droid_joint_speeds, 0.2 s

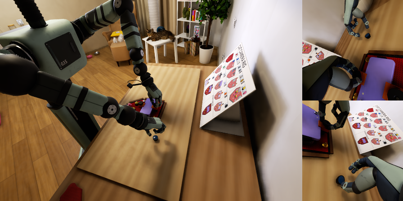R joints 106 23 31 86 4 -1 -60, 580 -126 65, -1 0 -100, 77 64 0, 35, tips 13 16 105, 20 63 105, 5 63 105, -8 34 55. L joints 113 5 28 100 11 19 -29, 527 43 68, -1 1 -100, -89 46 1, 16, tips 15 -26 104, 20 -55 105, 5 -55 104, -8 -34 51. Torso joints 773. Base. Camera 743 -467 590, -32 68 -66, 94 33 -11

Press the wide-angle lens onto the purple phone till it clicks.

[0.00, 0.00, 0.00, 0.00, 0.00, 0.00, 0.00, 0.57, 0.000, 0.000, 0.000, 0.000, 0.000, 0.000, 0.000, 0.000, 0.000, 0.000, 0.000, 0.000, -0.11, 0.16, -0.51, -0.61, -1.43, -1.52, -2.07, 0.98, -0.005, 0.040, 0.016, 0.001, -0.026, 0.006, 0.003, -0.020, 0.007, 0.000, 0.000, -0.005, 0.001, 0.000, 0.000, 0.00]
